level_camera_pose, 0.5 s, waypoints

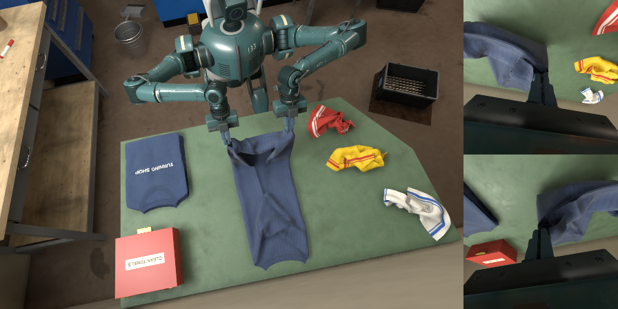R -85 815 397, 8 92 -39, 98 -1 18, 3. L 156 815 444, 9 92 -39, 98 -1 19, 4. Base. Camera 1843, -7 92 38, 100 8 0
R479704349508592461598499518003 L539704361509592461598499519004 B500500500

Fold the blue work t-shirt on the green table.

R480695339509587451598499518006 L542694351510587452598499519006
